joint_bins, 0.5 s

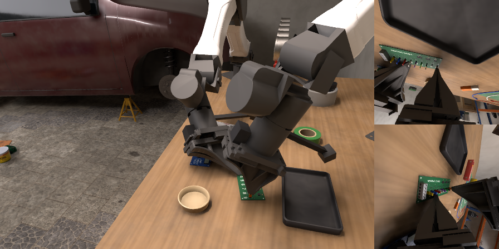R joints 37 47 84 3 59 55, 443 134 852, 19 78 -59, -2 60 80, 0. L joints 11 22 102 32 80 -18, 468 204 865, 37 -25 -89, 53 85 -2, 0. Camera 746 465 1219, -42 -76 -50, -86 51 -5

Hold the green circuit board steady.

128 128 128 127 128 128 0 128 128 127 132 128 128 29
